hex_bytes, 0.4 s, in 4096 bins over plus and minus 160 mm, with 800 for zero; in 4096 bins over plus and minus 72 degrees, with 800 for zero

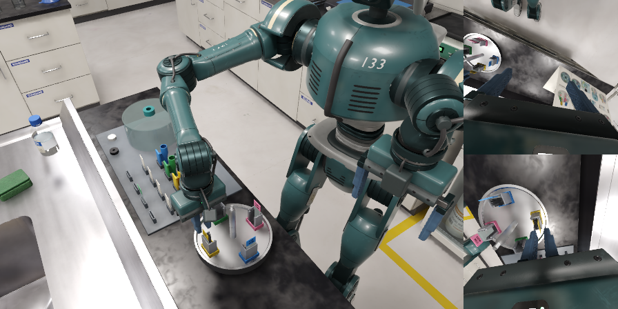R -87 673 500, 0 100 0, -83 0 -56, 14. L 248 473 374, 0 100 0, 68 0 -73, 110. Base. Camera 797, -2 67 74, 100 3 0

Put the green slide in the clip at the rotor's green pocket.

3BB9227B580280D80DDF2800800800800800800000800800800
